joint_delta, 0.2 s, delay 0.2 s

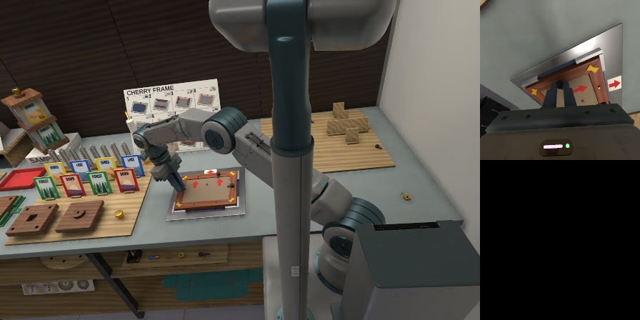R joints -56 57 5 57 -7 83 -8, 389 516 53, -10 -27 -96, 94 -35 0, 12. Torso joints 445. Base. Camera -361 178 768, 77 10 -63, 3 -99 -13

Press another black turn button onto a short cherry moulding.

R500504500501500496500488 B500500500
